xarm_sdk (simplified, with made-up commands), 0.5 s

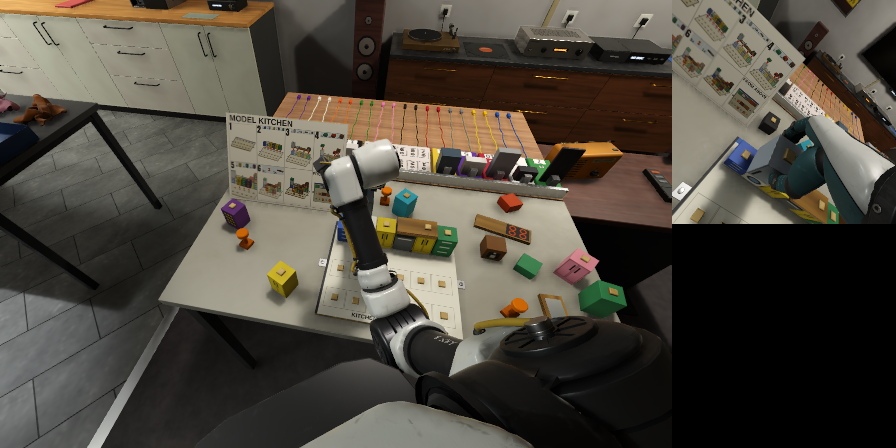R 488 -298 191, 0 0 -100, 87 -50 0, 45, tips 15 18 124, 23 78 125, 6 78 125, -10 42 56, -22 42 51. Base. Head -24 50. Camera 61 -33 695, 58 -26 -77, -41 -91 0
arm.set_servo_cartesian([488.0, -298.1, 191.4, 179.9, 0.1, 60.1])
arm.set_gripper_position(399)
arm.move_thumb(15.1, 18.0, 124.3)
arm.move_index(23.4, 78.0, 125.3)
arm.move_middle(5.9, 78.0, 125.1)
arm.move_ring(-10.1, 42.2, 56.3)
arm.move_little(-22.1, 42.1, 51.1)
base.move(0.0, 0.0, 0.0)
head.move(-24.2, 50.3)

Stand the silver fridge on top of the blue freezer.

arm.set_servo_cartesian([490.0, -296.5, 191.2, 179.8, 0.2, 60.2])
arm.set_gripper_position(269)
arm.move_thumb(18.0, 50.6, 114.4)
arm.move_index(22.7, 60.6, 122.1)
arm.move_middle(5.5, 61.7, 120.7)
arm.move_ring(-10.6, 41.7, 56.9)
arm.move_little(-21.4, 41.3, 50.7)
base.move(49.9, 63.7, -4.9)
